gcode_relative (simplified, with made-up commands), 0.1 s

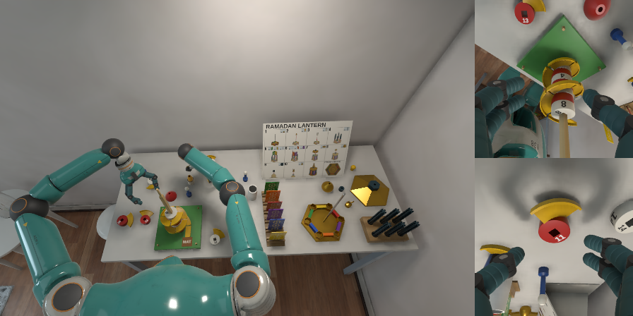R 628 -107 65, 6 -42 -91, 99 14 0, 67, tips 0 -43 145, 12 42 146, -12 42 147. L 456 149 220, -30 -26 -91, 65 -76 0, 66, tips 0 42 145, 12 -41 146, -12 -41 146. Base. Camera -16 -199 1112, 57 -2 -82, -6 -100 -1

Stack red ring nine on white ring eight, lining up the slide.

T1 G91 G1 X0.0 Y0.0 Z0.0 A0.0 B0.0 C0.0 S68.0
T2 G91 G1 X-2.3 Y26.5 Z-13.5 A-0.1 B0.3 C3.9 S66.4
